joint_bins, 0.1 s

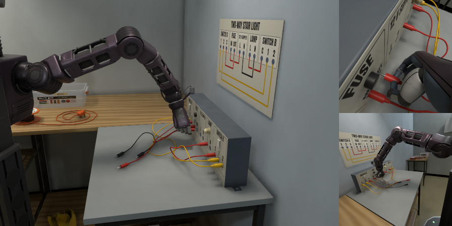R joints -25 120 -35 85 -72 42 -13, 298 -638 858, 47 -24 -85, -87 -27 -41, 2, tips 14 28 90, 16 48 92, 6 37 53, -8 35 47, -18 35 43. Torso joints 601. Base. Camera -782 -731 1309, 93 15 -32, 16 -99 0

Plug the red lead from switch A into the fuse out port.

128 128 128 128 128 128 128 0 128 128 128 128 128 128 128 128 128 128 128 128 128 128 128 128 128 128 128
